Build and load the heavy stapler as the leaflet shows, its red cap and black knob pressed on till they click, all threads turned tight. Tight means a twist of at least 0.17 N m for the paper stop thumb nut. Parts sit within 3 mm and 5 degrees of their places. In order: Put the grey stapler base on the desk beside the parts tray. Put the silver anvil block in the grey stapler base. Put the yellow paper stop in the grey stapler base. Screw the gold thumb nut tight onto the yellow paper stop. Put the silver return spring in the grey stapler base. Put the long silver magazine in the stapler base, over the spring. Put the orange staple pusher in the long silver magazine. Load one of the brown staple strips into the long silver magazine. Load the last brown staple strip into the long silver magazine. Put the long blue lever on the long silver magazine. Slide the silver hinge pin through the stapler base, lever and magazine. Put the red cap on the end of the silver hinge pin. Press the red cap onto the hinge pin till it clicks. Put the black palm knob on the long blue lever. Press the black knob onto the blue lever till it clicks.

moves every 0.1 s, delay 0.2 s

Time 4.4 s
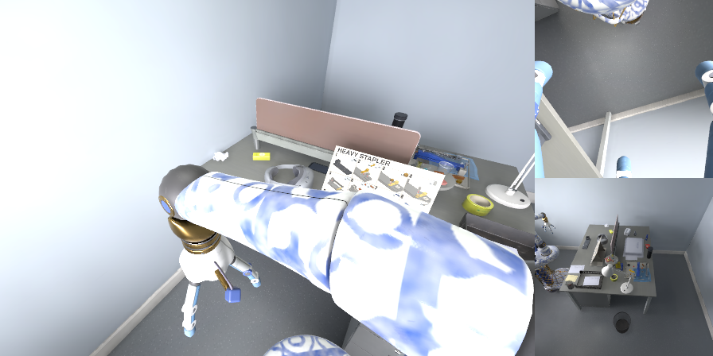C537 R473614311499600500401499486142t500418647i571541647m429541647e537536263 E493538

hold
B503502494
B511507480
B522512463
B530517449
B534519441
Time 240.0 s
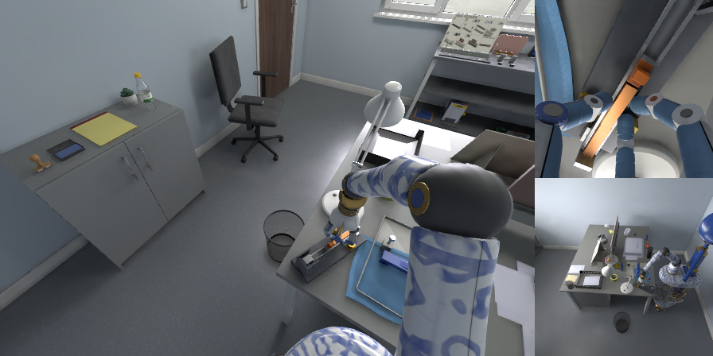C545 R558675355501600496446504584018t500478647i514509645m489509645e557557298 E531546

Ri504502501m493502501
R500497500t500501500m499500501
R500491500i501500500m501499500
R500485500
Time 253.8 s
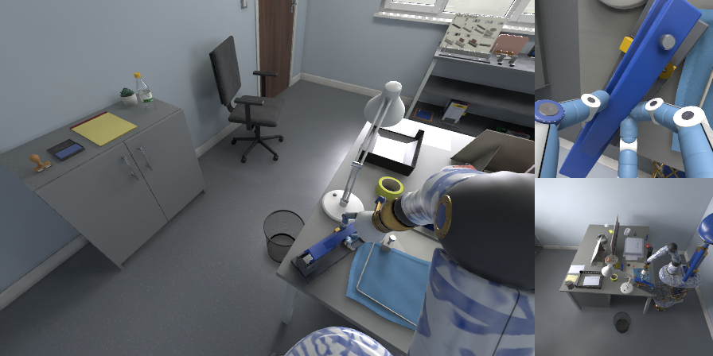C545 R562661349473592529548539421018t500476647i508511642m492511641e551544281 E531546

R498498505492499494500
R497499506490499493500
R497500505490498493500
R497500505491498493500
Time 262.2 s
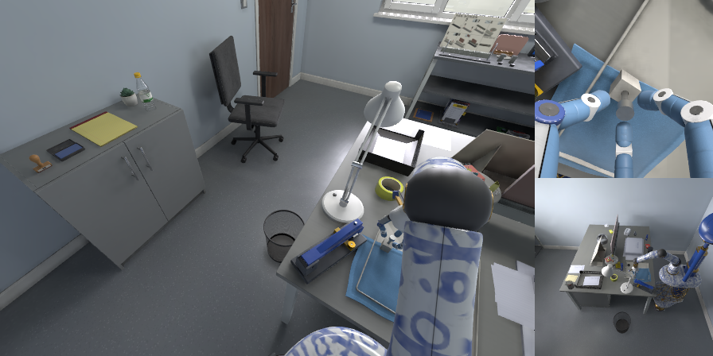C545 R603673354500600500587500452032t500476647i521512646m479512647e560563303 E531546

Rt500503500i499499501m502499500
Rt500506500i497498501m504497500
hold
Rt500506500i495497500m504497500
Rt500506500i495497500m505498500
Rt500506500i495497500m505498500
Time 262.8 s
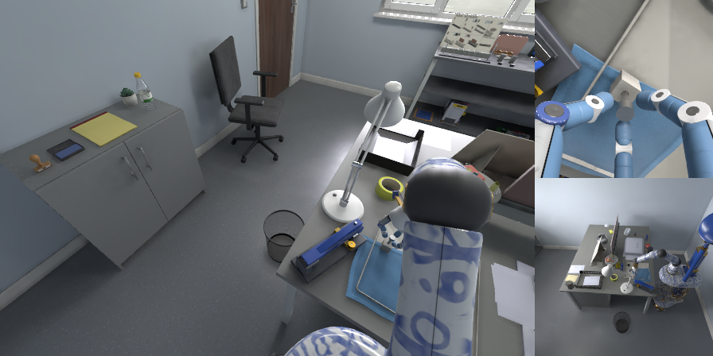C545 R603673354500600500587500452025t500480647i519511647m482510647e560563303 E531546

Rt500506500i495497500m505498500
Rm502499500
Rt500503498i495497497m504497497
Rt500505496i491495494m508495495
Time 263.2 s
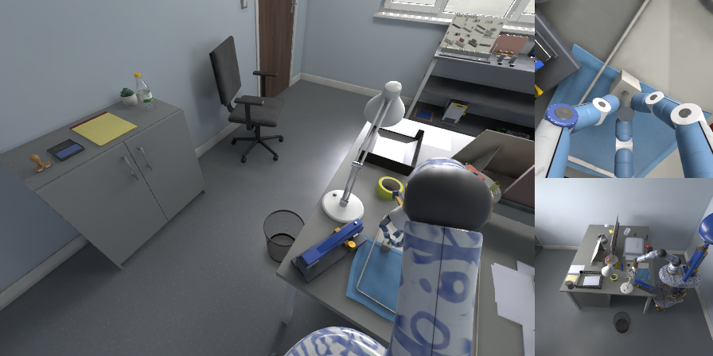C545 R603673354500600500587500452015t500486647i515509648m486508647e560563303 E531546

Ri492495495
Ri493496496
Rm507497497
hold
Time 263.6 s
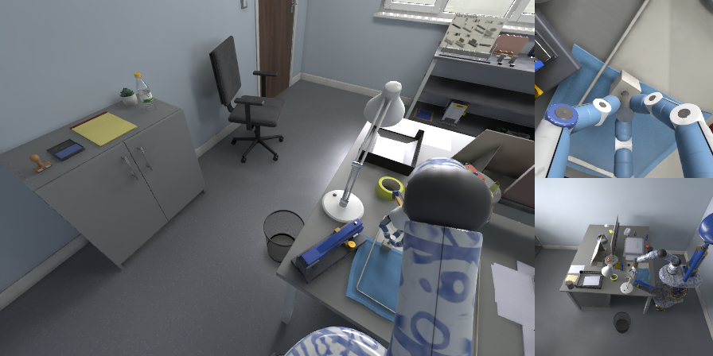C545 R603673354500600500587500452013t500487646i513508646m486507646e560563303 E531546

hold
R500492500
R500484500e493494496
R500477500e492492494
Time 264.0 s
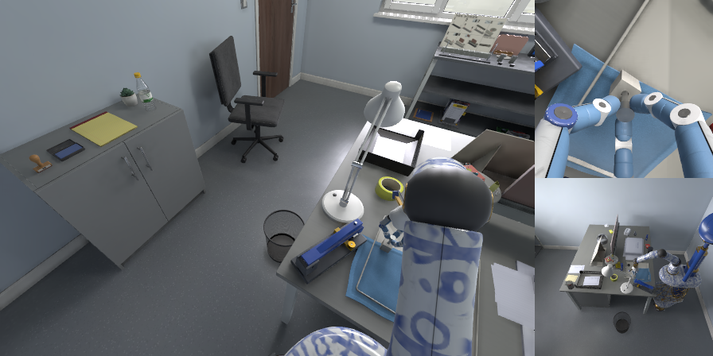C545 R603672354500600500587500452013t500487646i513508647m486507646e559562303 E531546

R500473500e495490491
R500469499
R500469500
R500480501
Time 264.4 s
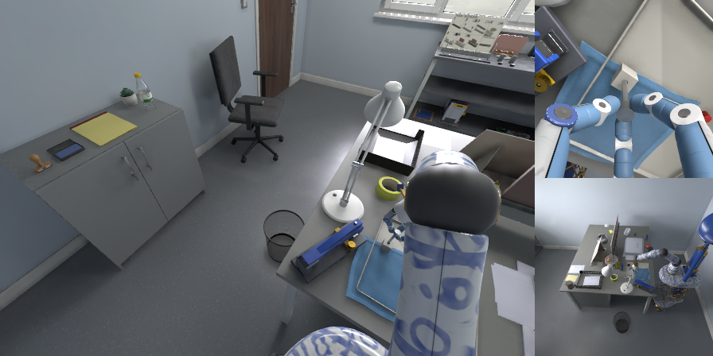C545 R603662354500600500587500452013t500487646i513508647m486507646e557559300 E531546

hold
hold
R500500499
B499500500
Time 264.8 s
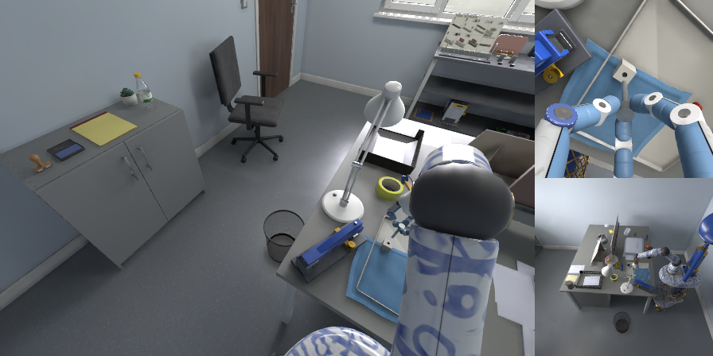C545 R603655354500600500588500452013t500487646i513508647m486507646e556556297 E531546

B492500500
B480500500
B465500500
B453500500
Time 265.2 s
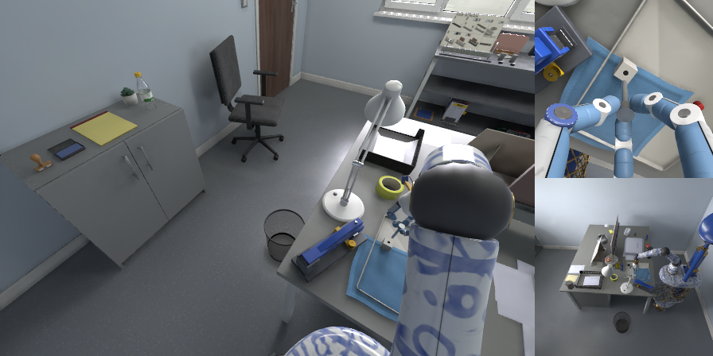C545 R602656354499600500588500452013t500487646i513508647m486508646e556556297 E531546

B445500500
B442500501
B441500501
B444500500
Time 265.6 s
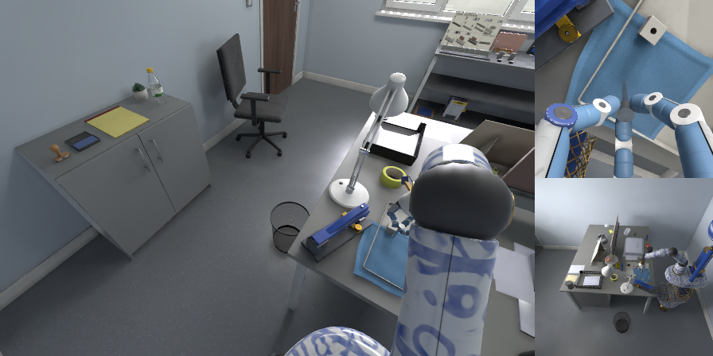C545 R603655354500600500588500452013t500487646i513508647m486508646e558556300 E531546

B453500500
B464500500
B477500500
hold
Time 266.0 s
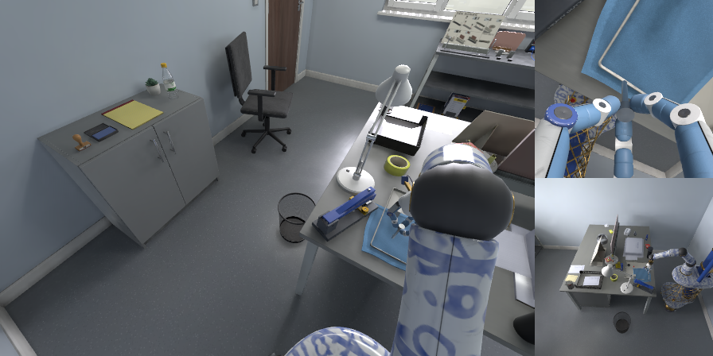C545 R603655354500600500588500452013t500487646i513508647m486507646e557556298 E531546

hold
hold
Rt500505498m508497496
hold
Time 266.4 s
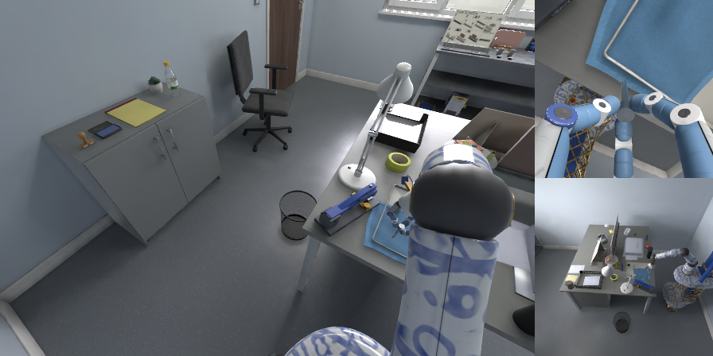C545 R603655354500600500588500452013t500487646i513508647m486508646e556556297 E531546

hold
R492503498511504508500
R484507495522508515500
R481507493526510518500
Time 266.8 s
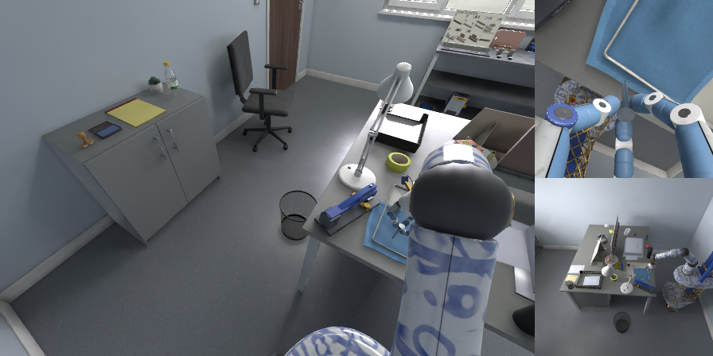C545 R602656354498600502587503451013t500487646i514508647m487508646e556556297 E531546

R480507494525510520500
R480508494524509521500
R480508494525508522500
R481508495524508522500e534509494
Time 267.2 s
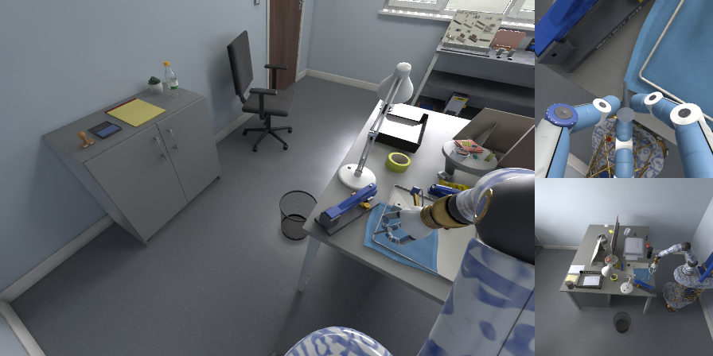C545 R593658352474589538573544448013t500487646i514508647m487508646e566549285 E531546

R481509496524507523500e536518503
R480510497524506524500
R481511497523506525500
R480513497522505525500
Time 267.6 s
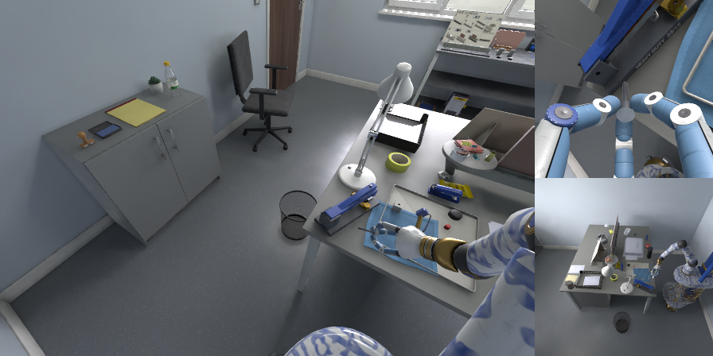C545 R584661351455558568547580463013t500487646i514508647m487508646e581552282 E531546

R480517498522503525500
R482522500519502521500
R485527501515501516500
R489527503508500509500
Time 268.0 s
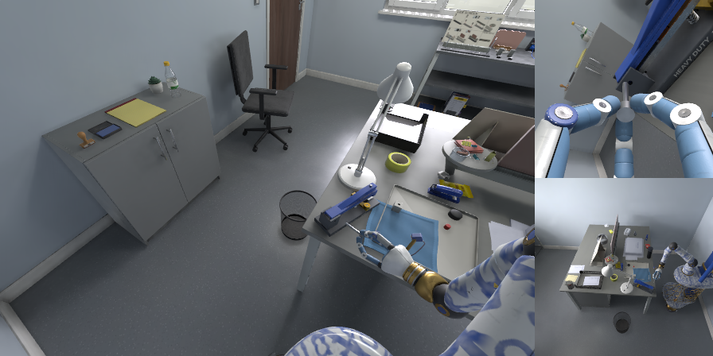C545 R576667350446516583512599489013t500487646i514508647m487508646e601572289 E531546

R495523503503500504500
R498513502
hold
hold
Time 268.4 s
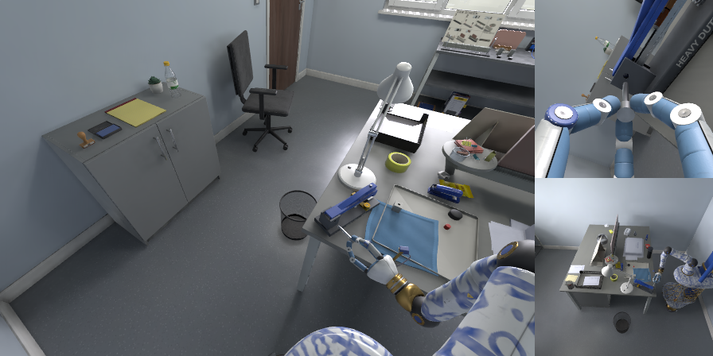C545 R572677352445500584500600500013t500487646i514508647m487508646e610596294 E531546

hold
R499498505501501501500
R499497510
R499498507501500501500
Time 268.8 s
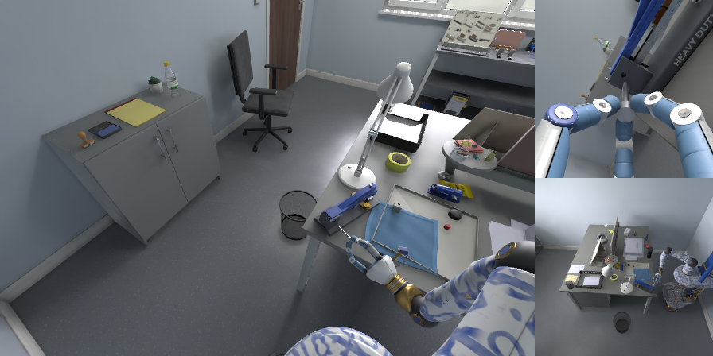C545 R572677352446500584500600500013t500487646i514508647m487508646e610596294 E531546

hold
hold
R498499503
R496499506500501500500
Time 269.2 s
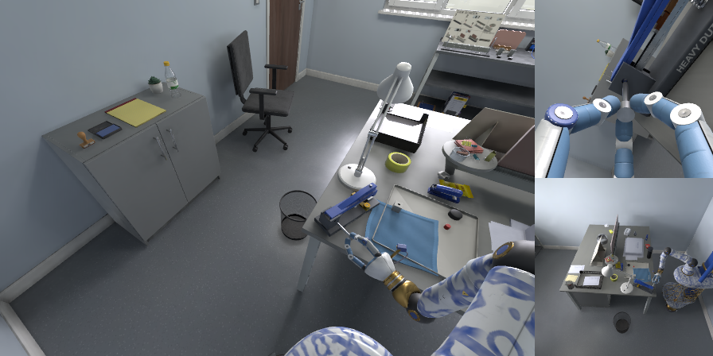C545 R572676354446498584499600501013t500487646i514508647m487508646e610596294 E531546

R497500505
R498500503
R498500503
R498500503
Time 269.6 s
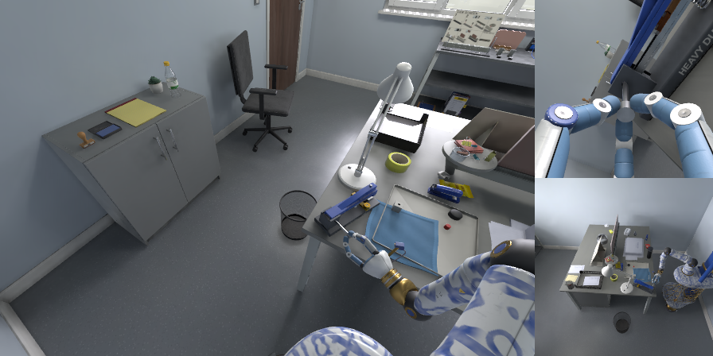C545 R571676356447498585499600501013t500487646i514508647m487508646e610596295 E531546

Ri492497496m507496497
hold
hold
R497499504e495498505
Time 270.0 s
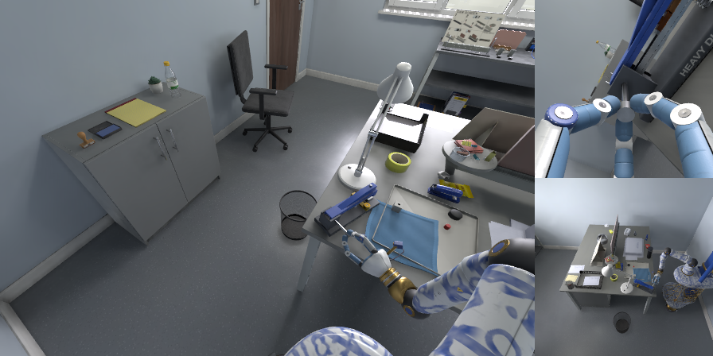C545 R570676357447498585499600501013t500487646i514508647m487508646e609596295 E531546

R495499507
R495500508
R496500507
R497500505
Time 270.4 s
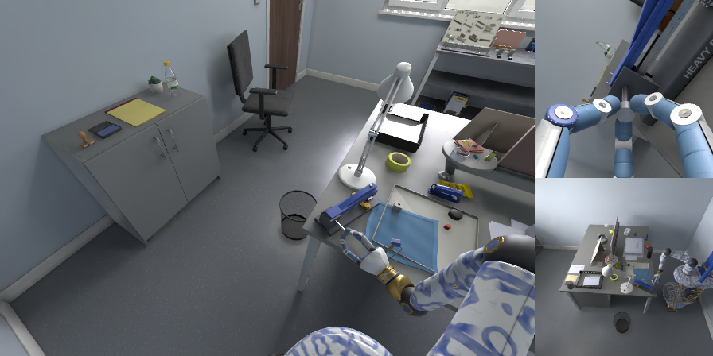C545 R569676359447498585499600501013t500487646i513508646m486508646e608596297 E531546

hold
hold
hold
R497499505
R494499510
